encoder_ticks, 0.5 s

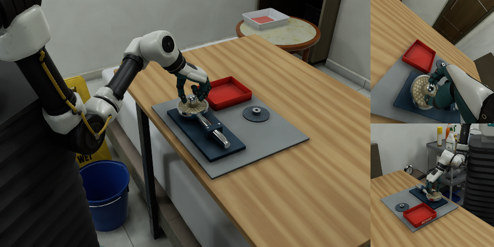R joints 7 4 102 -19 -82 40, 457 -317 90, 0 2 -100, 75 -67 -1, 35, tips 15 22 125, 24 71 125, 7 72 126, -10 40 66, -22 39 59. Torso joints 442. Base. Camera -399 -722 696, 72 36 -60, 44 -90 -2
2130,2095,3214,1830,1119,2509,35,15,22,125,24,71,125,7,72,126,-10,40,66,-22,39,59,442,0,0,2048

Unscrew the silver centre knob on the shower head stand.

2333,2019,2904,1600,809,3164,22,15,28,125,24,65,125,7,65,126,-10,40,66,-22,40,59,442,0,0,2048
